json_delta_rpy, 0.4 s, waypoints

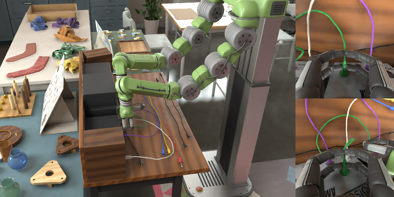R 601 67 86, 0 37 -93, 0 93 37, 0, tips 19 -7 130, 18 7 131, -18 10 129, -18 -11 129. L 600 184 44, -1 0 -100, 0 100 0, 0, tips 18 7 131, 18 -7 131, -18 -11 129, -18 11 130. Base. Camera 735 1472 1022, -15 -84 -53, -98 18 1

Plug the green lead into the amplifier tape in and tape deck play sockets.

{"right": {"position": {"x": 7.6, "y": 0.0, "z": 2.8}, "rotation": {"roll": 0.0, "pitch": -0.3, "yaw": 0.1}, "thumb": {"thumb_x": -0.1, "thumb_y": 14.8, "thumb_z": -11.2}, "index": {"index_x": 0.0, "index_y": -23.9, "index_z": -18.5}, "middle": {"middle_x": 0.0, "middle_y": -21.1, "middle_z": -15.0}, "ring": {"ring_x": 0.0, "ring_y": 21.7, "ring_z": -15.2}}, "left": {"position": {"x": 9.1, "y": -0.1, "z": 3.5}, "rotation": {"roll": 0.1, "pitch": -0.5, "yaw": -0.2}, "thumb": {"thumb_x": 0.5, "thumb_y": -15.2, "thumb_z": -11.7}, "index": {"index_x": 0.0, "index_y": 23.9, "index_z": -18.7}, "middle": {"middle_x": 0.0, "middle_y": 20.9, "middle_z": -14.7}, "ring": {"ring_x": 0.0, "ring_y": -21.5, "ring_z": -15.1}}, "base": {"forward": 0.4, "left": 0.0, "turn_left": 0.0}}
